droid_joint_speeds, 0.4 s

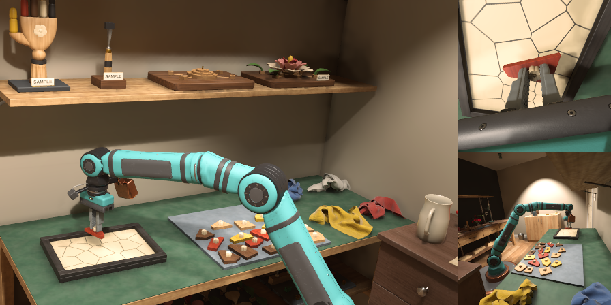R joints -32 31 68 0 81 102, 819 478 93, 0 0 -100, 94 34 0, 17. Camera -676 1107 896, 76 -58 -30, -58 -81 10

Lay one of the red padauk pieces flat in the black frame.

[-0.13, 0.28, -0.45, -0.01, 0.17, 0.78, 1.00]
